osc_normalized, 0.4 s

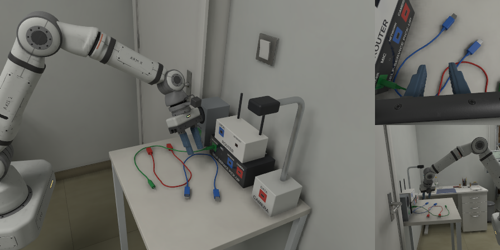R 667 -21 100, 30 -40 -86, -81 -59 -1, 35. Camera 476 -758 605, 19 85 -48, 98 -19 4

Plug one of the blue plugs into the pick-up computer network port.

[-0.070, -0.130, -0.038, 0.001, -0.004, -0.446, 0.36]
